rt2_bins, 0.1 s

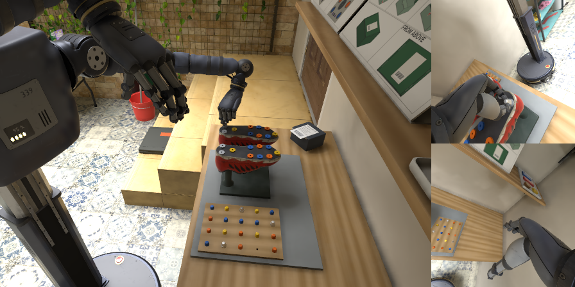R 437 55 613, 0 0 -100, 100 0 0, 96, tips 15 -12 123, 21 106 124, 4 106 125, -13 107 122, -28 104 102. L 332 593 225, 1 0 -100, 12 99 1, 2, tips 16 -34 124, 16 -57 125, 7 -45 63, -10 -43 56, -22 -42 51. Base. Camera 718 -269 843, -35 71 -61, 89 45 0

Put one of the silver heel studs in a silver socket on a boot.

0 128 128 128 128 128 128 0 128 128 128 128 128 128 128 128 128 128 128 128 128 128 128 128 128 128 128 127 136 245 128 131 128 128 126 128 128 128 128 128 128 128 128 128 128 128 128 128
